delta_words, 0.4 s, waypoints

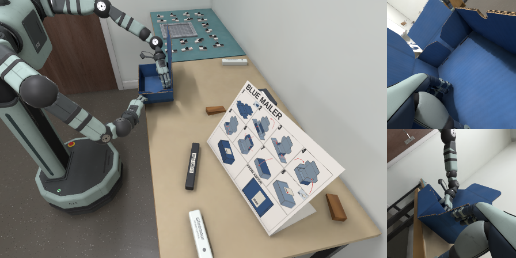R -232 669 775, 11 78 61, 15 -62 77, 81, tips 12 -11 103, 18 87 105, 3 89 106, -10 90 103. L -162 718 1064, 3 100 -2, -36 3 93, 81, tips 13 8 104, 17 -87 105, 3 -87 105, -11 -87 102. Base. Camera 1511, 1 71 70, 100 -1 0

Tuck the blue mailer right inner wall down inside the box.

R right 20 up 38 away 53 tipnear 7 ccw 8 tipleft 1t500500500i500501500m500501499r500500500 L left 3 down 12 away 1 tipaway 1 ccw 1 tipleft 1 close 13t499496500i500500500m500501501r500500500 B500500500
